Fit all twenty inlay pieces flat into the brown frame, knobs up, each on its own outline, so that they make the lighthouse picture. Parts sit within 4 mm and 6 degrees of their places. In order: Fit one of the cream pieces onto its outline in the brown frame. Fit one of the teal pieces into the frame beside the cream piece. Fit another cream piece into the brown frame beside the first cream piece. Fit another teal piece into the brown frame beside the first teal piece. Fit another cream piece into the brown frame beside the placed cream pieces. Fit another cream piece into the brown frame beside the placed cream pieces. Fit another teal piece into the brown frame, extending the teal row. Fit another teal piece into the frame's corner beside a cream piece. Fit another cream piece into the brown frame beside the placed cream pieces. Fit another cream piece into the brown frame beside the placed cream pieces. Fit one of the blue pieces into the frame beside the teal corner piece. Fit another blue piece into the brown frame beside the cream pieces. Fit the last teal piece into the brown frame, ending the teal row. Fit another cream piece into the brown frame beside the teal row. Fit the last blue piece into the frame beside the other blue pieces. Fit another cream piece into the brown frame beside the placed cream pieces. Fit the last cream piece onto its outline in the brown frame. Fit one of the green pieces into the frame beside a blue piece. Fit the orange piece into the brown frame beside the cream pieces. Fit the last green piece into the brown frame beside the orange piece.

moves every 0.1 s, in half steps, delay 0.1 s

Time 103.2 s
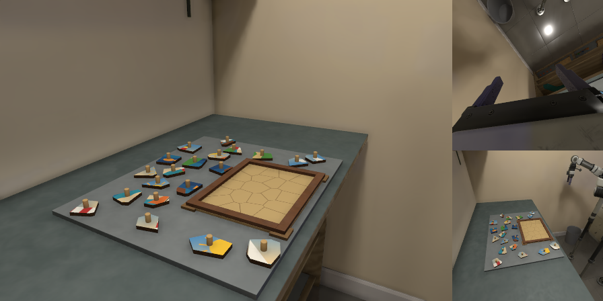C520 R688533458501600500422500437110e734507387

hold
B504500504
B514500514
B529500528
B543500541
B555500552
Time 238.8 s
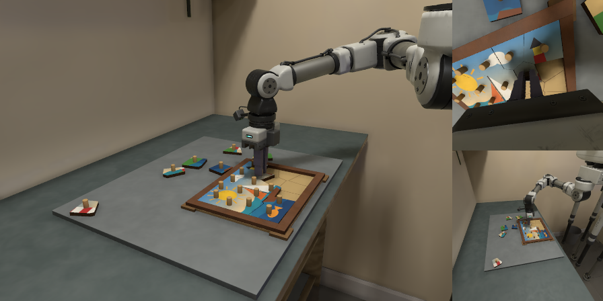C520 R522590444500600500559500581010e607514472

hold
hold
hold
R500494500
R500488500
R499478501
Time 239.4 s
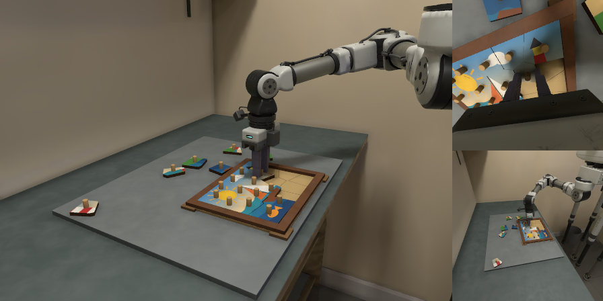C520 R522590444500600500559500581028e607514472

R494468503
R478466515501500501500
R451472531e462482502
R425484547501500501500
R405492559503500503500
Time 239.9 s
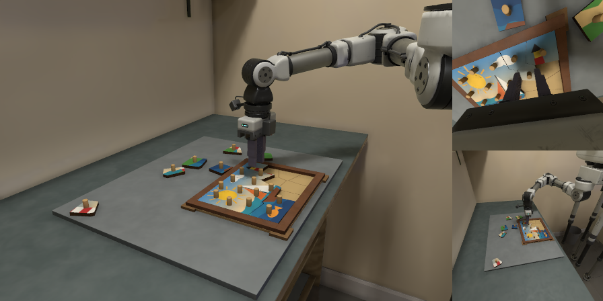C520 R518583447500600500559500581028e604511472

R407500558
R421508549503500503500e436508500
R444512535
R469514521
R486514509
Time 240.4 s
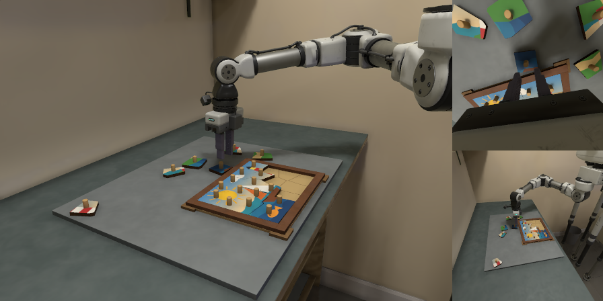C520 R497583460498600502559499581028e588512472

R494510503
R499506501
hold
hold
hold
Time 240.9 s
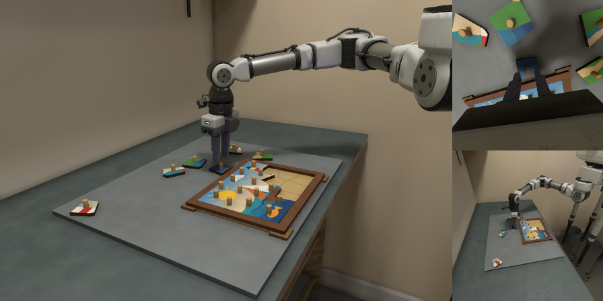C520 R496586461498600502559500581028e586514472

R500510500
R500522500
R500530500
R500528500501500501472
R500518500
R500510500
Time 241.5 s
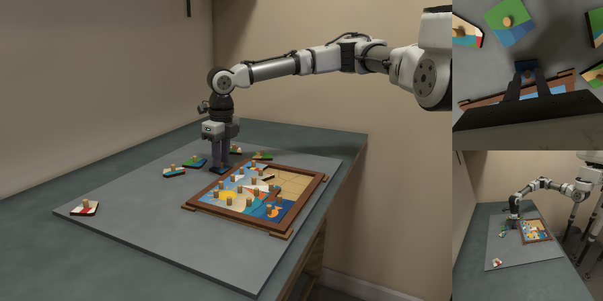C520 R496591461498600503559499581028e586517473

hold
hold
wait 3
R500490500
R501476499
R501456499499502501500e501472499
